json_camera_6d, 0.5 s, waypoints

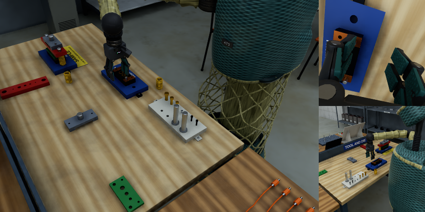R -185 -149 1222, 0 74 67, -80 40 -44, 63. Base. Camera 1632, 1 -74 -67
{"arm": {"position": [-0.185, -0.149, 1.222], "rotation": [0.597, 0.541, -0.592, -0.802, 0.398, -0.445], "gripper": 0.063}, "base": [0.000, 0.000, 0.000]}

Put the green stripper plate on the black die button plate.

{"arm": {"position": [-0.155, -0.009, 1.083], "rotation": [0.597, 0.540, -0.593, -0.802, 0.391, -0.452], "gripper": 0.063}, "base": [0.000, 0.000, 0.000]}
